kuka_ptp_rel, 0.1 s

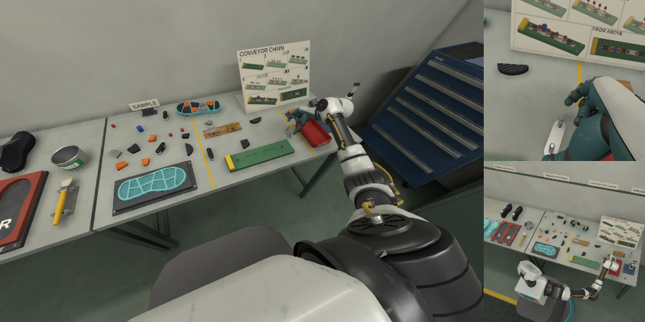R joints 25 46 78 64 -63 11, 551 -475 57, 10 44 -89, 97 -23 0, 51, tips 15 1 125, 15 92 125, 6 44 74, -10 40 66, -22 39 60. Torso joints 332. Base. Camera 83 -31 601, 53 -21 -82, -35 -94 1

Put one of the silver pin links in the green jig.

PTP_REL {A1 0.25, A2 -0.66, A3 -1.19, A4 -0.21, A5 0.44, A6 -1.03}
GRIP(45.0)
